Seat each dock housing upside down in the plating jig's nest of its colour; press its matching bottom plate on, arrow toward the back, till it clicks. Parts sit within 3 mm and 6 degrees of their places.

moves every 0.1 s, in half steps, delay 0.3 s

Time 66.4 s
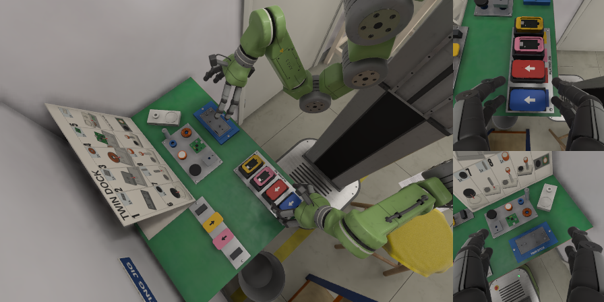C569 R491655354448583481474505596126t518426647i518574647m482574647r482426647e571663360 L546681278465585540576500565076t518546647i518454646m482451647r482549647e637641284

L502486501t500490500i500512500m500512500r500488500
Lt500488500i500512500m500512500r500488500
L503500499t500488500i500511500m500512500r500488500
L503506499t500494500i500505500m500511500r500489500
L503510499t500494500i500504500m500505500r500495500
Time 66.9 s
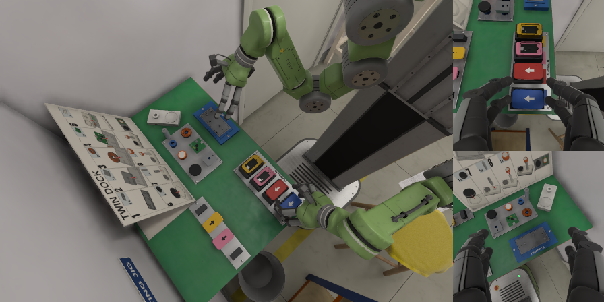C569 R491655354448583481474505596126t518426647i518574647m482574647r482426647e571663360 L546677278465585540576500566051t518535647i518468647m482464647r482536647e637639283

L502514501t500498500i500501500m500501500r500499500
L502516501t500493498i500509498m500507498r500493498
L502522501t500489496i500516495m500514496r500485496
L503528499t500488496i500517494m500516495r500484495
L504532500t500504502i500494502m500499502r500500502
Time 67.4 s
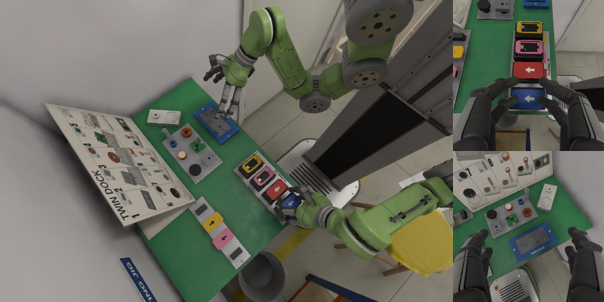C569 R491655354448583481474505596126t518426647i518574647m482574647r482426647e571663360 L546678277465585540576500566032t518524647i518476647m482475646r482525646e637640284

L504532500t500508503m500493504r500506504
Lm500487506r500512506
Li500495501m500485507r500514507
Lt500501500m500483507r500516507
Lm500481507r500519508
